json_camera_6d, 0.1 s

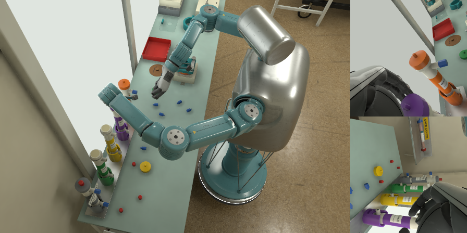R -99 -113 1266, -63 35 69, -16 82 -56, 14, tips 18 27 107, 17 67 107, 6 44 74. L -257 -55 1192, -3 55 84, 37 78 -50, 45, tips 15 -16 125, 21 -76 125, 4 -76 125. Base. Camera 1254, 3 -55 -83
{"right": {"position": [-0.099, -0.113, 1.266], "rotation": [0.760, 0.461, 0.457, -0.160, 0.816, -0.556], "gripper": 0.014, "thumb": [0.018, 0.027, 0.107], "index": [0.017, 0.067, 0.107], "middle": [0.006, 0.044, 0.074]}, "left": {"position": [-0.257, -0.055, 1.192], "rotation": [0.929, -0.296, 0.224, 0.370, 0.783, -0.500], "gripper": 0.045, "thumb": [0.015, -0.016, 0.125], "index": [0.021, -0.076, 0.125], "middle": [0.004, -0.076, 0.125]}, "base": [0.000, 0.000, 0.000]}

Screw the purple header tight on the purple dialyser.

{"right": {"position": [-0.099, -0.113, 1.266], "rotation": [0.760, 0.461, 0.458, -0.160, 0.816, -0.556], "gripper": 0.014, "thumb": [0.018, 0.027, 0.107], "index": [0.017, 0.067, 0.107], "middle": [0.006, 0.044, 0.074]}, "left": {"position": [-0.256, -0.054, 1.192], "rotation": [0.942, -0.265, 0.207, 0.335, 0.790, -0.513], "gripper": 0.045, "thumb": [0.015, -0.015, 0.125], "index": [0.021, -0.077, 0.126], "middle": [0.004, -0.077, 0.125]}, "base": [0.000, 0.000, 0.000]}
